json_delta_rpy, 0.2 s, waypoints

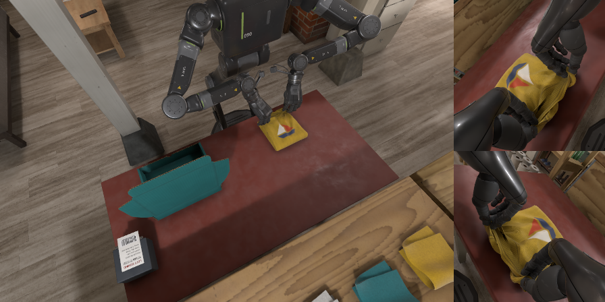R 280 -64 36, -11 3 -99, 90 43 -9, 0, tips 15 40 124, 21 55 127, 4 53 125, -13 53 122, -29 54 110. L 280 65 35, -11 -3 -99, -90 43 9, 0, tips 15 -41 123, 22 -53 126, 3 -52 124, -13 -53 122, -29 -54 110. Base. Camera 824 -473 932, -45 17 -88, 44 90 -5

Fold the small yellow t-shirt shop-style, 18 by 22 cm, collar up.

{"right": {"position": {"x": -12.5, "y": -2.7, "z": -1.0}, "rotation": {"roll": -0.4, "pitch": 0.3, "yaw": 0.2}, "grip": 0.53, "thumb": {"thumb_x": -0.1, "thumb_y": -25.2, "thumb_z": 0.3}, "index": {"index_x": -0.1, "index_y": 25.7, "index_z": -2.1}, "middle": {"middle_x": 0.0, "middle_y": 23.7, "middle_z": 0.7}, "ring": {"ring_x": 0.9, "ring_y": 25.0, "ring_z": -0.7}, "little": {"little_x": 1.5, "little_y": 25.1, "little_z": -0.5}}, "left": {"position": {"x": -13.3, "y": 1.9, "z": -0.9}, "rotation": {"roll": 0.5, "pitch": 0.7, "yaw": -0.7}, "grip": 0.51, "thumb": {"thumb_x": 0.2, "thumb_y": 26.6, "thumb_z": 0.9}, "index": {"index_x": -0.5, "index_y": -25.4, "index_z": -0.5}, "middle": {"middle_x": 0.7, "middle_y": -25.9, "middle_z": 0.5}, "ring": {"ring_x": -0.1, "ring_y": -24.8, "ring_z": -0.5}, "little": {"little_x": 1.0, "little_y": -24.3, "little_z": -0.9}}, "base": {"forward": -0.3, "left": 0.3, "turn_left": 0.0}}
